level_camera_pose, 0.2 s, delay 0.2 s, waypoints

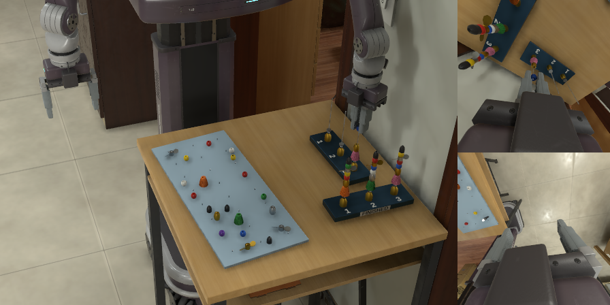R -354 912 1382, 0 100 0, -94 0 -34, 94. L 323 984 1418, 0 100 0, -71 0 71, 13. Camera 1937, 0 60 80, 100 -1 0
R411728595500600500406500466094 L581746604500600500429500571013

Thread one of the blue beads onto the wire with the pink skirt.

L581756605500600500429500571009
